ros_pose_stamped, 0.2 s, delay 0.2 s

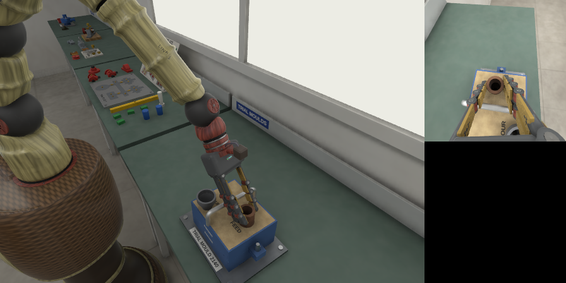R 263 -596 995, -9 -51 -85, -99 17 0, 40. Camera -99 -801 1524, 62 51 -60, 61 -79 -5
pose: {position: {x: 0.2633, y: -0.5958, z: 0.9950}, orientation: {x: 0.620, y: -0.737, z: 0.174, w: 0.207}}
gripper: {position: 0.0402}

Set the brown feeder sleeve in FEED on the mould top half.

pose: {position: {x: 0.2628, y: -0.5959, z: 0.9951}, orientation: {x: 0.619, y: -0.737, z: 0.173, w: 0.206}}
gripper: {position: 0.0504}
